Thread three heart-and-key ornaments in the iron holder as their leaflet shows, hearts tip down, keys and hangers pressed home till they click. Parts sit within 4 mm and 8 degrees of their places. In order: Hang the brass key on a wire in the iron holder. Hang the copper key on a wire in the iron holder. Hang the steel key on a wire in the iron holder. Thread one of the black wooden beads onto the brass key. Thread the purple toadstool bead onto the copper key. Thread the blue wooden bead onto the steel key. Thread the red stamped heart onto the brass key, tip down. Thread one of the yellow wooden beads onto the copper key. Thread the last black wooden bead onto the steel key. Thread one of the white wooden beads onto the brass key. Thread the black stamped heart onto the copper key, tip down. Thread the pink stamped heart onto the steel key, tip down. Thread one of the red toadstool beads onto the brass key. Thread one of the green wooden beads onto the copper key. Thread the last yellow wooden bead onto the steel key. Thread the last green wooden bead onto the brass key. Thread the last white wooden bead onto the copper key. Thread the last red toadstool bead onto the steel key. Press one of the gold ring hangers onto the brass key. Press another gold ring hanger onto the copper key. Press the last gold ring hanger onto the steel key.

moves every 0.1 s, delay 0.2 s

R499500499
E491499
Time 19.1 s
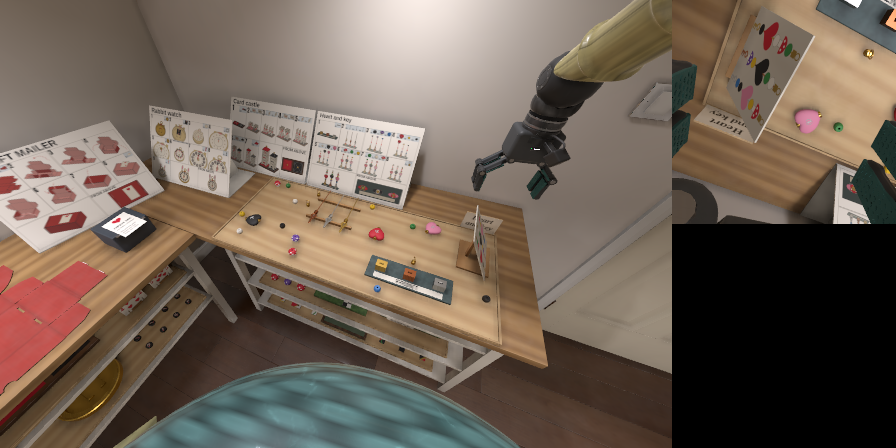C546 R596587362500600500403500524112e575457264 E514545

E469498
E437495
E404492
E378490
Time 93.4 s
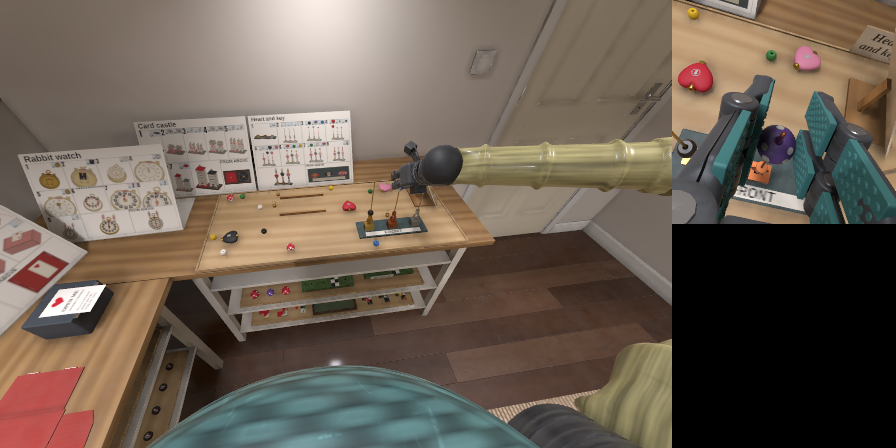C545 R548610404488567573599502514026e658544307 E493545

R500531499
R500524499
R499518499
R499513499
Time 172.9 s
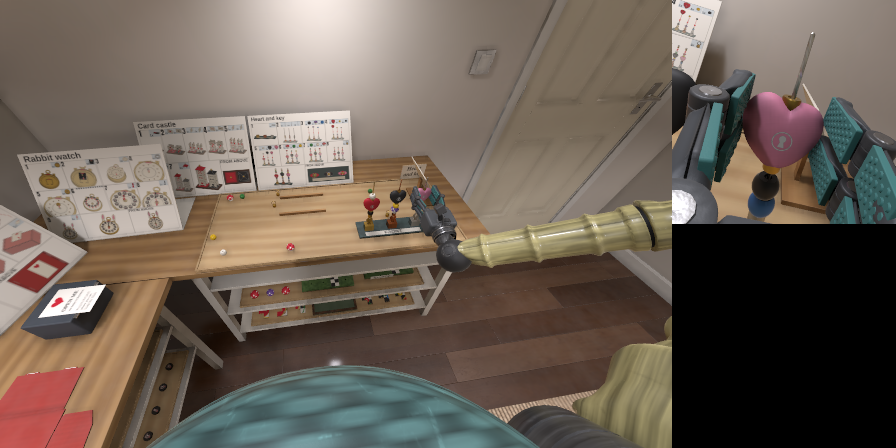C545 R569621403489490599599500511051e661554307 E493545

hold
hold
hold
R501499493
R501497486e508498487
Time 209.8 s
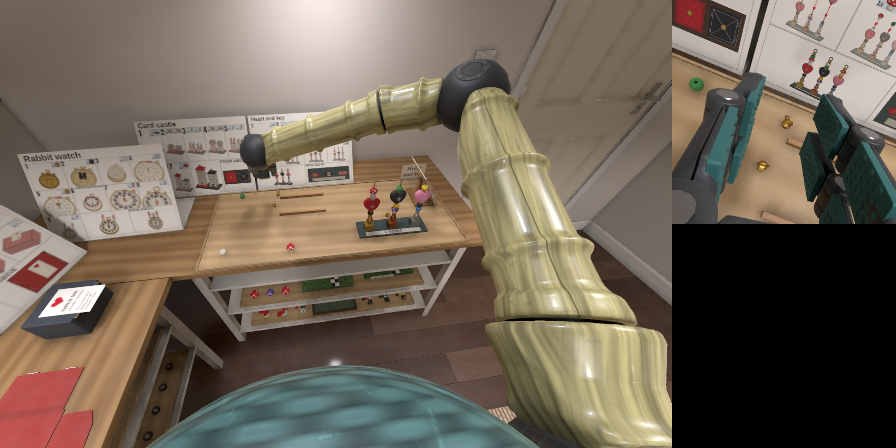C545 R433616432480567571596500527038e558537363 E493545

R452525520
R455528519501499500500
R461529517500498500500
R470528515
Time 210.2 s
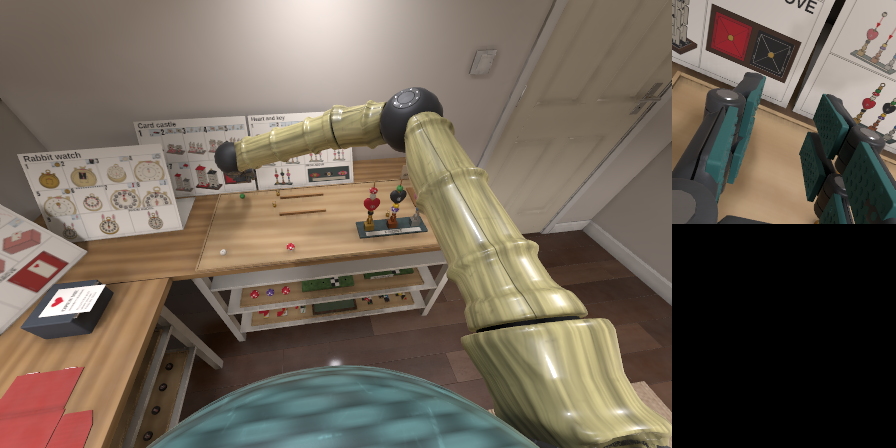C545 R410626440479567571596500528038e534548365 E493545

R483523511501499501500
R494516507
R500508504
hold
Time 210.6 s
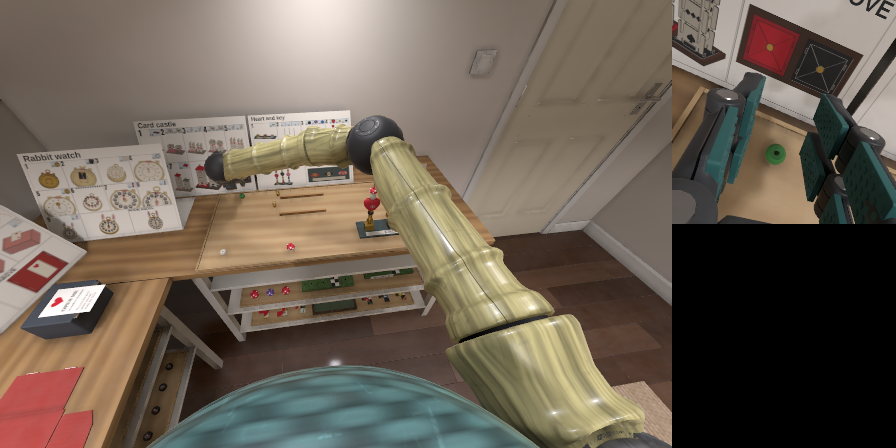C545 R399637445478568570595500530038e519560364 E493545

hold
hold
hold
R502501501
hold
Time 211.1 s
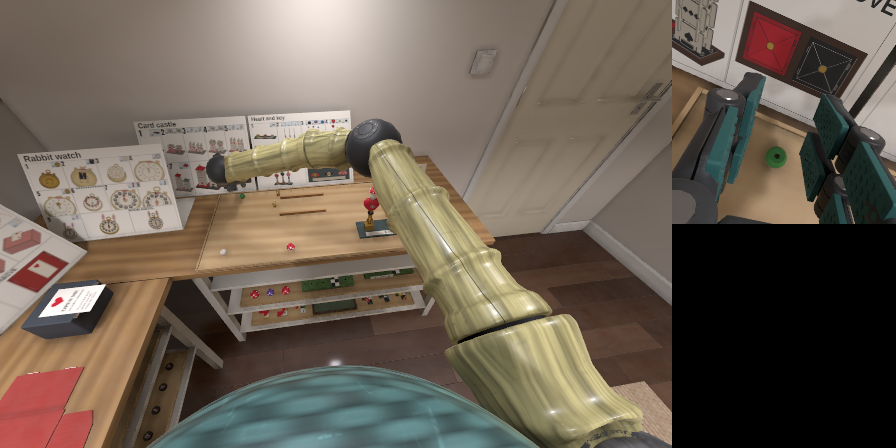C545 R398638446477567570595500530038e518562364 E493545

hold
hold
R502507501
R504515502
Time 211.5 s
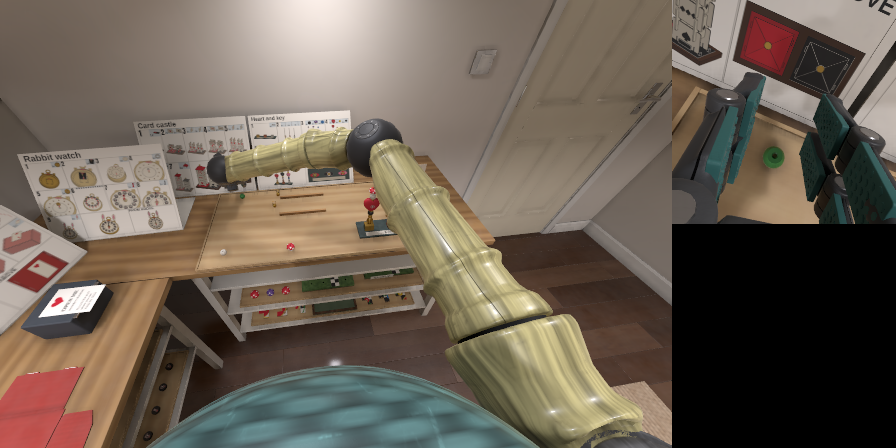C545 R399638446477567570595500530038e518562364 E493545

R504524502
R502528501
R500523500501499499500
R500515500
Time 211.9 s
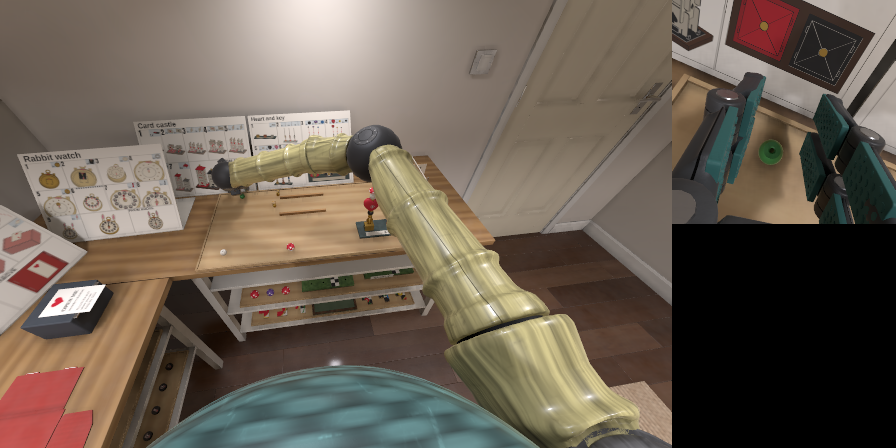C545 R400645447477567570595500530038e518565364 E493545

R500507499500500500500
hold
hold
hold
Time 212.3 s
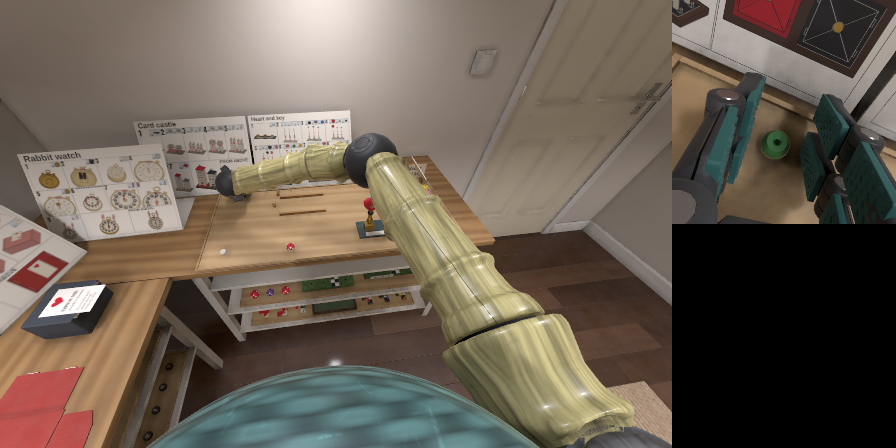C545 R400651447477567571595500531038e517569364 E493545

hold
R499501499
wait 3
R500501500500500500477
hold
